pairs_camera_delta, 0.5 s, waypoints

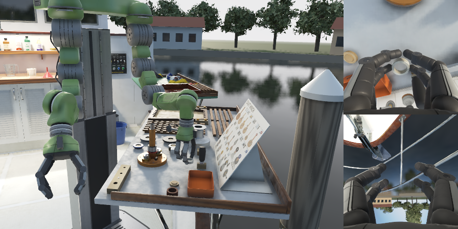R -287 202 708, 18 92 -34, 95 -7 31, 54, tips 18 -35 146, 18 35 147, -18 35 147, -18 -35 147. L 57 187 1146, -2 96 28, 45 -24 86, 1, tips 18 11 141, 18 -6 140, -18 -24 146, -18 25 146. Base. Camera 549, 2 -96 -28

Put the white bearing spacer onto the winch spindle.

R: position x=+0 y=+0 z=+0 grip=+1 thumb thumb_x=+0 thumb_y=+0 thumb_z=+0 index index_x=+0 index_y=+0 index_z=+0 middle middle_x=+0 middle_y=+0 middle_z=+0 ring ring_x=+0 ring_y=+0 ring_z=+0 | L: position x=-8 y=-135 z=-48 rotation rx=+0.2 ry=+0.0 rz=+0.1 grip=+1 thumb thumb_x=+0 thumb_y=-1 thumb_z=+0 index index_x=+0 index_y=+0 index_z=+0 middle middle_x=+0 middle_y=+22 middle_z=-8 ring ring_x=+0 ring_y=-21 ring_z=-8 | base forward=+0 left=+0 turn_left=+0.0
